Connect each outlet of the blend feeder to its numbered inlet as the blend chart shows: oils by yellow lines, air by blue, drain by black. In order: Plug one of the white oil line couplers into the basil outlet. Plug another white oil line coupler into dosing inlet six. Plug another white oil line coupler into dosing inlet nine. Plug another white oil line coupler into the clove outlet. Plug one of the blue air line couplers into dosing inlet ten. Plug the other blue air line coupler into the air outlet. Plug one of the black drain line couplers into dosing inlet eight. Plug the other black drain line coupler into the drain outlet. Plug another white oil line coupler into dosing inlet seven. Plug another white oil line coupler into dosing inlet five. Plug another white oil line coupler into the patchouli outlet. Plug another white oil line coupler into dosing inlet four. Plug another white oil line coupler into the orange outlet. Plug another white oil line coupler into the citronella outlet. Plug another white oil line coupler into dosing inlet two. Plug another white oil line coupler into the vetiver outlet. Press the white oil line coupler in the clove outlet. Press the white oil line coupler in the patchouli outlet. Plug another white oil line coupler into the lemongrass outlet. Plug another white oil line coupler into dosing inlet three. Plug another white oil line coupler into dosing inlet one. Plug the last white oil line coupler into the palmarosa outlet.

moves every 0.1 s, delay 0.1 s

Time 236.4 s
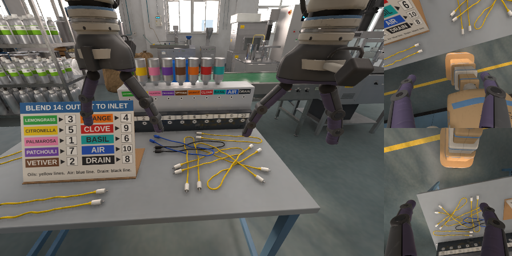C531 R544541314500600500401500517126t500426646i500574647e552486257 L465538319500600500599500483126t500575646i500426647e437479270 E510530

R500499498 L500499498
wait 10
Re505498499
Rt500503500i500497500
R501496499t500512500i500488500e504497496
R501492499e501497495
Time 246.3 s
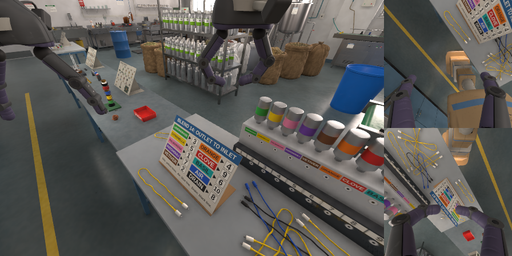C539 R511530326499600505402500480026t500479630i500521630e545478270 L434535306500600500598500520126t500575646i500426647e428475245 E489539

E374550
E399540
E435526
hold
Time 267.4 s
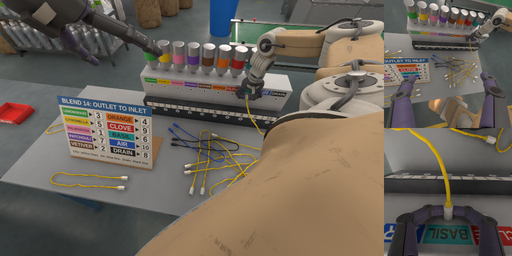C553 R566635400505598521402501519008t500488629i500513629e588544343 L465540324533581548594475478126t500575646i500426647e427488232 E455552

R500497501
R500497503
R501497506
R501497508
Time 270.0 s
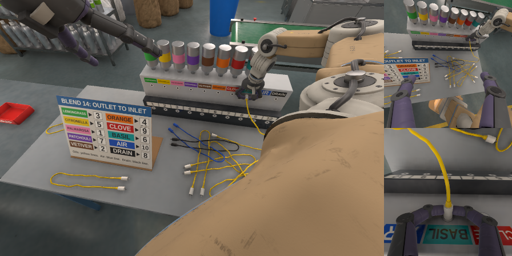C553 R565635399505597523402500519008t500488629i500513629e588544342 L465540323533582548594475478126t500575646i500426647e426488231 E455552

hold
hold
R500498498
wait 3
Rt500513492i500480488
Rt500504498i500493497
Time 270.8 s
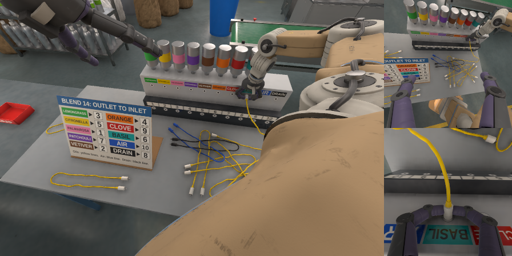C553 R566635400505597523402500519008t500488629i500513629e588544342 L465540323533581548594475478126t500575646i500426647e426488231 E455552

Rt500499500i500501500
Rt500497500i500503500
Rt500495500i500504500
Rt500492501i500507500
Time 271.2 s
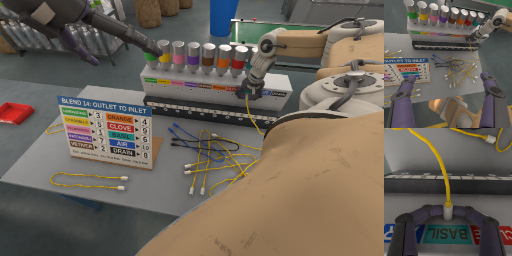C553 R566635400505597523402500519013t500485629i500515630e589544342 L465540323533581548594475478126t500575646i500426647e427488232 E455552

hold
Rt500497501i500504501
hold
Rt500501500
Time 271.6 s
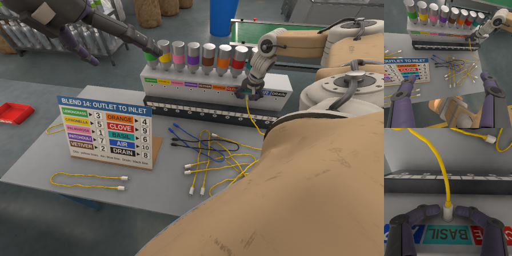C553 R566635400505597523402500519027t500478630i500521630e589544342 L465540323533581548594475478126t500575646i500426647e427488232 E455552

R499496493
R495489473500497500500
R491484455501492500500
R485488451502483500500
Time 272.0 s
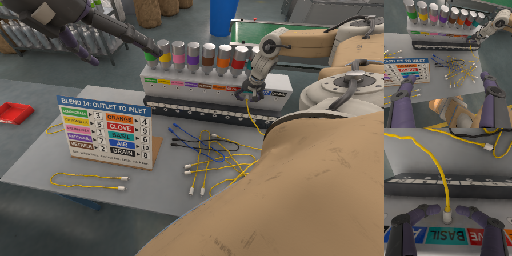C553 R564633393504597523401501516026t500479630i500522631e591542340 L465540323533582548594475478126t500575646i500426647e427488231 E455552

R477496456502474500500
R467505469502470500500
R458511479502468501500
R452514486501468501500
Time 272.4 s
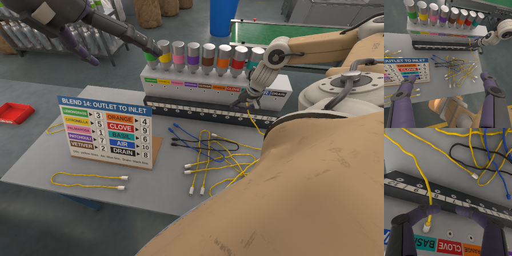C553 R553633378496596527402501480026t500479630i500521631e597538336 L465540324533581548594475478126t500575646i500426647e426488232 E455552

R451516489502469501500
R457521491502470502500
R465527493502469502500
R476536495502468502500
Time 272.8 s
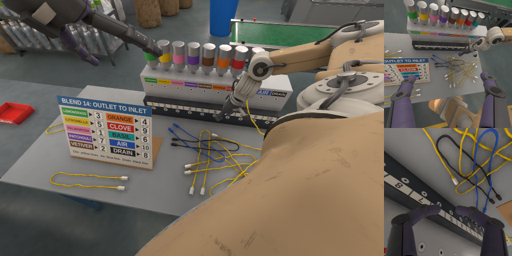C553 R534642374482596524421501439026t500479630i500521631e591544341 L465540324533581548594475478126t500575646i500426647e427488232 E455552

R487543498502470503500
R496549499502473503500
R501549499502476503500
R502529499501486502500
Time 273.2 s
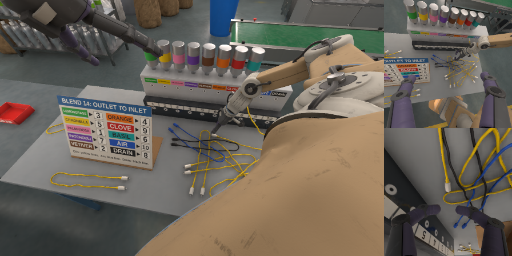C553 R528661373471594515453500412026t500479630i500521631e584553344 L465540324533581548594475478126t500575646i500426647e427488232 E455552

hold
hold
hold
hold
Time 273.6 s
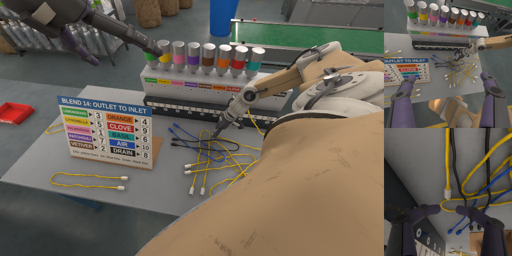C553 R528666373468594513461500408026t500479630i500521631e582558344 L465540323533581548594475478126t500575646i500426647e427488232 E455552

hold
hold
R501498499
hold
hold
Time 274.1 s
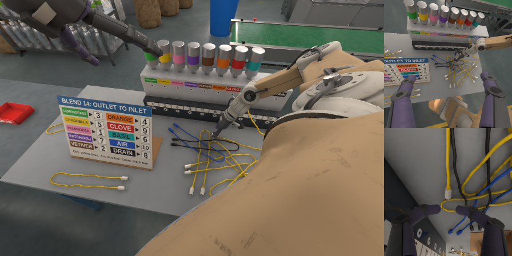C553 R529666373469594514460500408026t500479630i500521631e582557344 L465540323533582548594475478126t500575646i500426647e427488232 E455552

R500501498e495500503
R500516499
R499529501
R499527500
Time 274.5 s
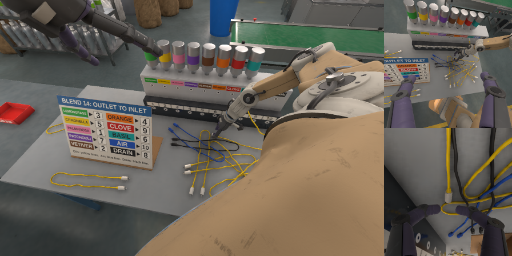C553 R529671374469594513460500408026t500479630i500521631e580559345 L465540324533581548594475478126t500575646i500426647e427488232 E455552

R500517499
R500508498
R500504498
hold
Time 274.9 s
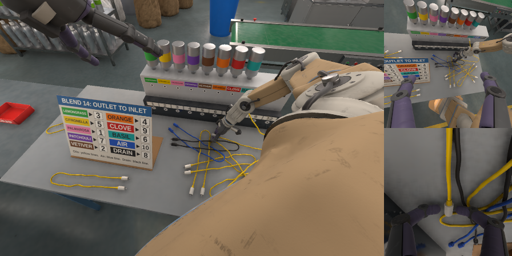C553 R528678374468594513460500408026t500479630i500521630e576565345 L465540323533581548594475478126t500575646i500426647e427488232 E455552

hold
Rt500505500i500495501
Ri500495500
hold
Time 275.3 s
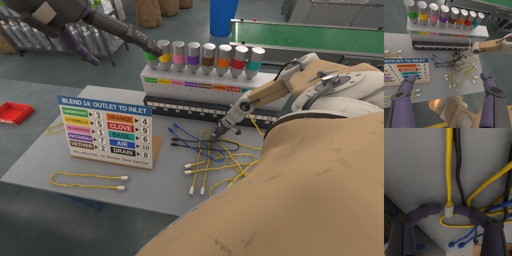C553 R528678374468594513460500408022t500481630i500520631e575565345 L465540324533581548594475478126t500575646i500426647e427488232 E455552

Rt500503500i500495500
Ri500495500
Rt500502500i500495500
Rt500503500i500495500
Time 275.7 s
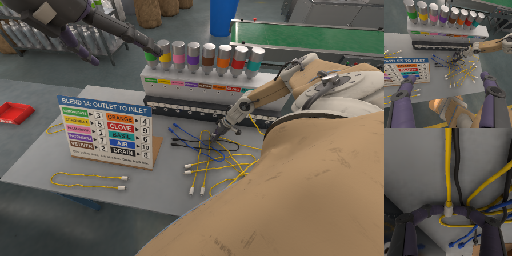C553 R528678374468594513460500408015t500485630i500517631e575565345 L465540324533581548594475478126t500575646i500426647e427488232 E455552

Rt500503500i500495500
Rt500502498i500494497
Rt500509494i500482490
Rt500516488i500473481
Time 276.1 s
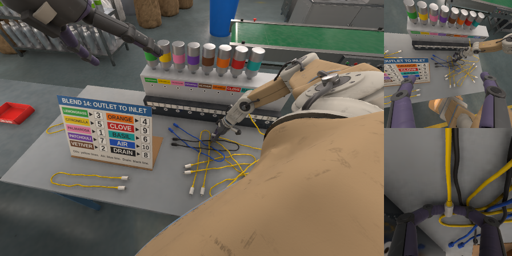C553 R528678374468594513460500408012t500487630i500516631e575565345 L465540324533581548594475478126t500575646i500426647e427488232 E455552

Rt500518487i500471479
Rt500517488
hold
hold
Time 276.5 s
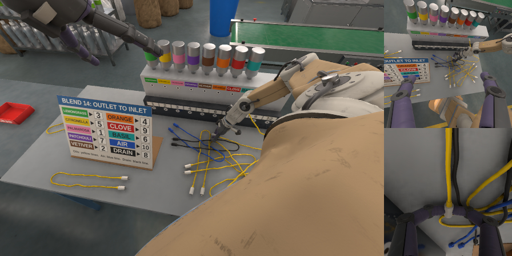C553 R528678374468594513460500408009t500488628i500514629e575565345 L465540324533581548594475478126t500575646i500426647e427488232 E455552

R501481499501504499500
R500464499501510499500
R499464498500520500500
R498477497500528500500
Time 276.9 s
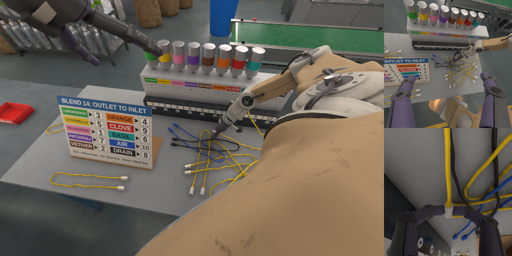C553 R529670374471594517451501413009t500488628i500514629e579560345 L465540324533582548594475478126t500575646i500426647e427488232 E455552

R497485498500532500500
R497488500500532500500
R498491502500532500500
R498493503500532500500
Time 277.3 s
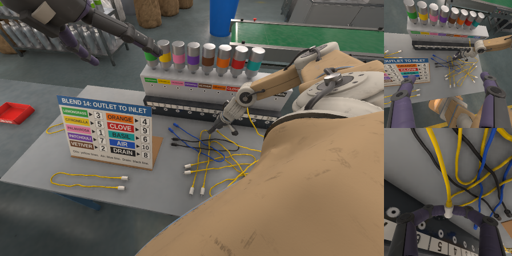C553 R528664375481594528418500443009t500488628i500514629e581558345 L465540324533581548594475478126t500575646i500426647e427488232 E455552

R498495504501532500500
R498496506501532500500
R498498507500533500500t500515490i500474483e476510507
R499500511500532500500t500517489i500472481e473510507
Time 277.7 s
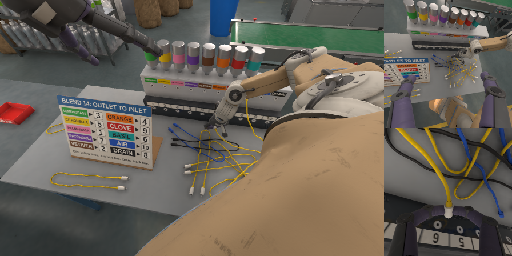C553 R528663377495594534401500486009t500488628i500514629e576561346 L465540324533582548594475478126t500575646i500426647e427488232 E455552

R502505524500523499500
R505509534500514499500i500472480
R505506525t500517488
R502501509
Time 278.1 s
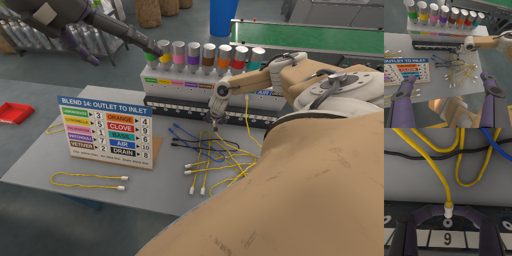C553 R529666388506594534401501516009t500488629i500513629e566565348 L465540324533581548594475478126t500575646i500426647e427488232 E455552

Rt500516489i500474482
Rt500513492i500478486
Rt500509495i500483491
Rt500507496i500486493
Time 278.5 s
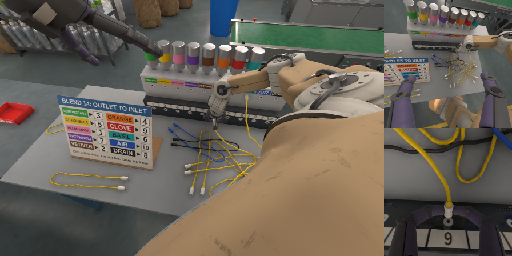C553 R529666389506594534401501516009t500488629i500513629e565566348 L465540323533581548594475478126t500575646i500426647e427488232 E455552

hold
hold
hold
hold
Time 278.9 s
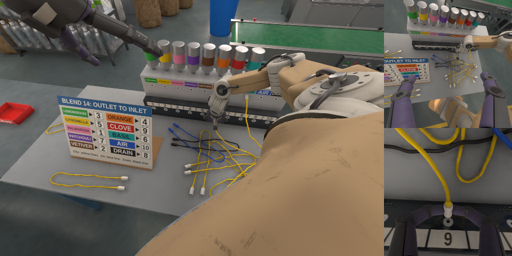C553 R529666389506594534401501516010t500487629i500513630e565566348 L465540323533582548594475478126t500575646i500426647e427488232 E455552

hold
hold
hold
hold
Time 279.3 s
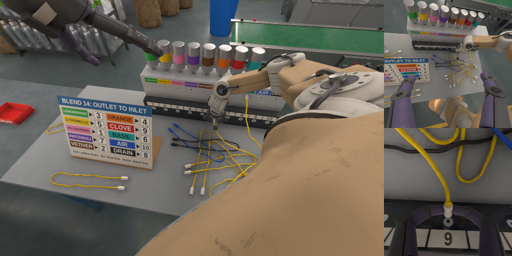C553 R529666389506594534401501516010t500487629i500513630e565566348 L465540323533581548594475478126t500575646i500426647e427488232 E455552

hold
hold
hold
hold
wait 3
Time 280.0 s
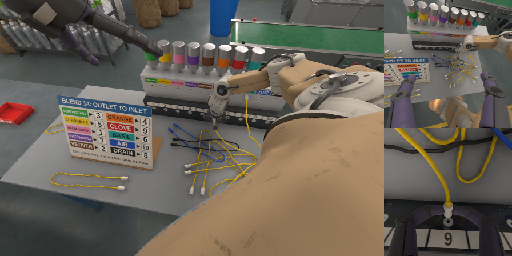C553 R529666389506594534401501516010t500487629i500513630e565566348 L465540323533581548594475478126t500575646i500426647e427488232 E455552

hold
hold
R500498500500501500500
R500497504499503500500
R500496507499503500500
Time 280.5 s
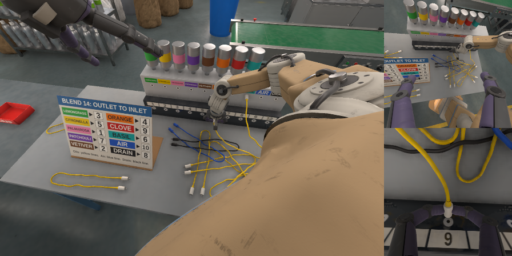C553 R529666389506594534401501516010t500487629i500513630e565566348 L465540323533581548594475478126t500575646i500426647e427488232 E455552

R500496507
R501497508
R501498507
R502498507t500510494i500486492
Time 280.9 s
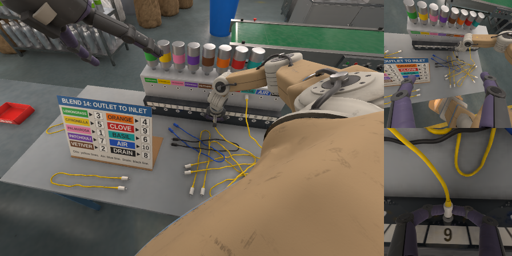C553 R529666393507594533402501519010t500487629i500513630e563566349 L465540323533582548594475478126t500575646i500426647e427488232 E455552

R502498508t500512493i500483490
R502498509t500514491i500480488
R502497510t500515490i500478486
R503497511t500517489i500475484
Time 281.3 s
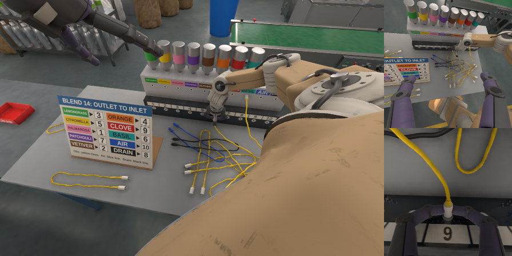C553 R530666395507594532402501518009t500487629i500513629e562566350 L465540324533581548594475478126t500575646i500426647e427488233 E455552

Rt500518488i500473481
R502497507
R501497504
R501497502
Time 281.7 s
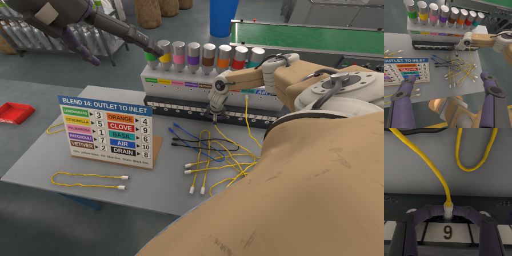C553 R530666397507594532402501518009t500488628i500513629e562566350 L465540324533581548594475478126t500575646i500426647e428488234 E455552

hold
R501497502
hold
hold
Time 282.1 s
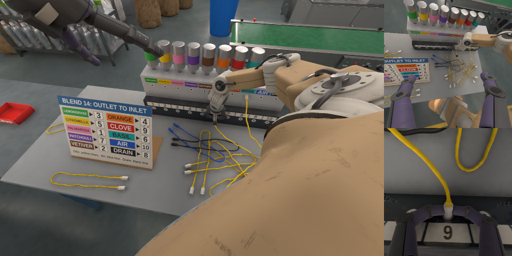C553 R530666396507594533402501518009t500488628i500513629e562566350 L465540324533582548594475478126t500575646i500426647e427488233 E455552

R500498498500500500500
hold
R500498499
hold
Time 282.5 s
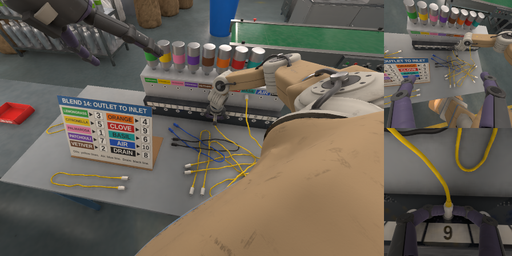C553 R530666395507594533402501518009t500488628i500513629e562566349 L465540324533582548594475478126t500575646i500426647e427488232 E455552

R500498498
hold
hold
hold
Rt500514491i500477485
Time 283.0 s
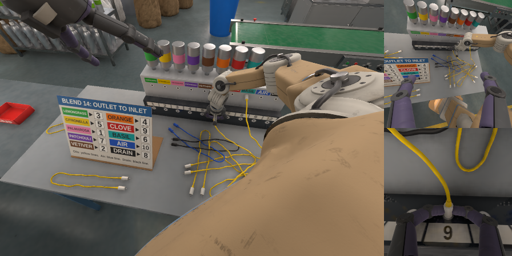C553 R530666395507594533402501518009t500487628i500513629e562566349 L465540323533581548594475478126t500575646i500426647e427488232 E455552

Rt500506497i500490496
Rt500499500i500500501
Rt500497500i500502500
Rt500496500i500504500
Rt500493501i500507500
Rt500493501i500507501
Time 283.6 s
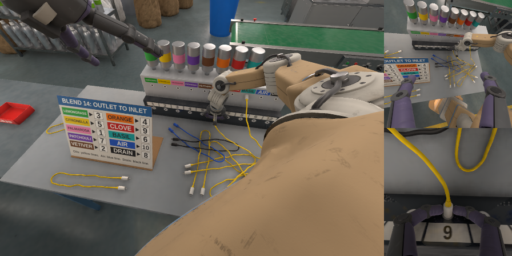C553 R530666395507594533402501518016t500483629i500516630e562566349 L465540323533581548594475478126t500575646i500426647e427488232 E455552

Rt500496501i500504501
hold
hold
R500496496
R497484481501502500500
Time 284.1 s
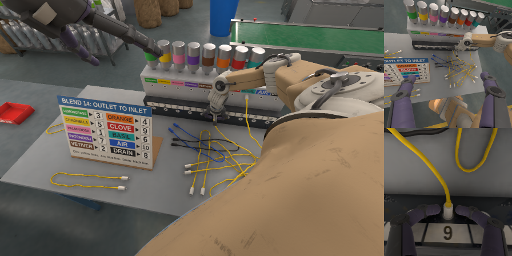C553 R530666395507594533402501518026t500478630i500521631e562566349 L465540323533581548594475478126t500575646i500426647e427488232 E455552

R494470463501505500500
R498463452500510500500
R506462450500514500500
R520462454500517500500e512481502
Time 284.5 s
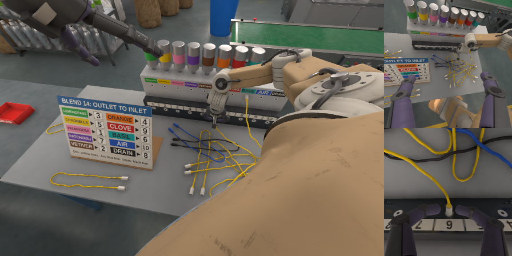C553 R529657383509594533403500525026t500478630i500521631e568562349 L465540323533582548594475478126t500575646i500426647e427488232 E455552

R533463462500517500500e517473501
R541466468499516499500e521471498
R543467470499516499500e524468496
R539473474499514499500e520471494
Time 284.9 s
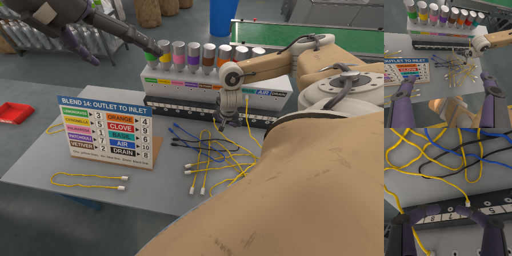C553 R540642367515594531411499546026t500478630i500521631e576552349 L465540324533582548594475478126t500575646i500426647e427488232 E455552

R532482478499512499500e517480493
R528487480499511499500e515485493
R527489481500510499500e516487491 Le503501502
R532501478500512500500
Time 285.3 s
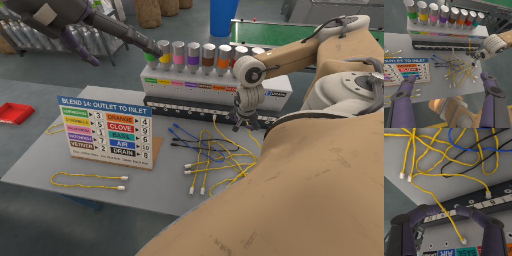C553 R555634358521594527421499561026t500478630i500521631e584543346 L465540324533582548594475478126t500575646i500426647e427488232 E455552

R540518472499516500500
R544530470499517500500
R542537471500516500500
R540539473500516500500e512501490
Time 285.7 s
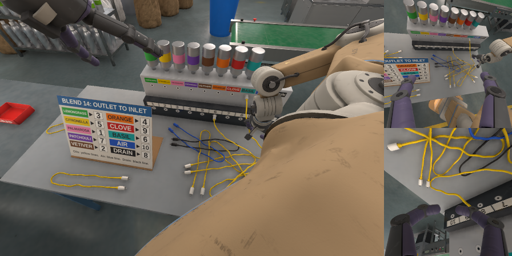C553 R570640347525594522436500576026t500478630i500521631e595543338 L465540324533582548594475478126t500575646i500426647e427488232 E455552

R541540474500516500500e506501496
R536541477501514500500
R531545480501513501500
R519531487500509502500e490514506
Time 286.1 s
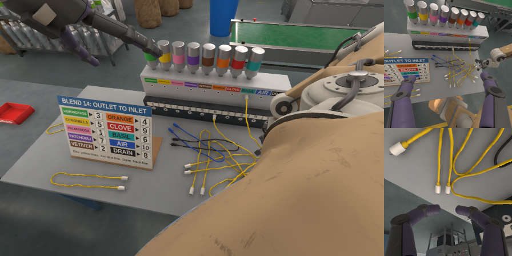C553 R587658337531594516454500589026t500478630i500521631e596545337 L465540324533581548594475478126t500575646i500426647e427488232 E455552

R507511494e499506499
R501500497500501501500e503500497
hold
R499498499
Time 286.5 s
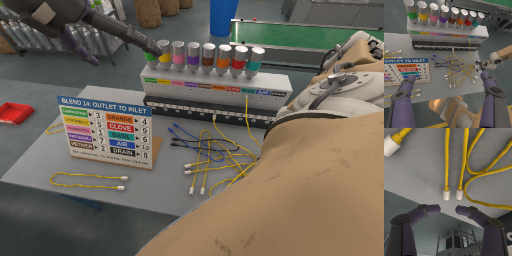C553 R592667334531594514462499592026t500478630i500521631e593549338 L465540324533582548594475478126t500575646i500426647e427488232 E455552

hold
R499499499
R500511496507500503500
R502524492515500506500
